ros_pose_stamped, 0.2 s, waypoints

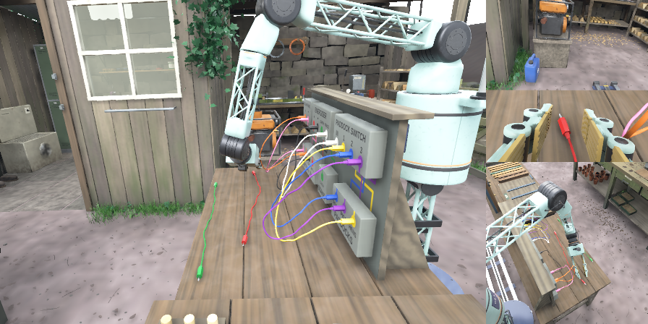R 747 -103 65, -18 -85 -50, -98 21 0, 44. Camera 757 1141 494, 2 -95 -32, -100 -1 -4
pose: {position: {x: 0.7469, y: -0.1031, z: 0.0649}, orientation: {x: 0.542, y: -0.676, z: 0.314, w: 0.388}}
gripper: {position: 0.0444}

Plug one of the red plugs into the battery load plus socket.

pose: {position: {x: 0.7435, y: -0.1124, z: 0.0534}, orientation: {x: 0.543, y: -0.673, z: 0.313, w: 0.391}}
gripper: {position: 0.0324}
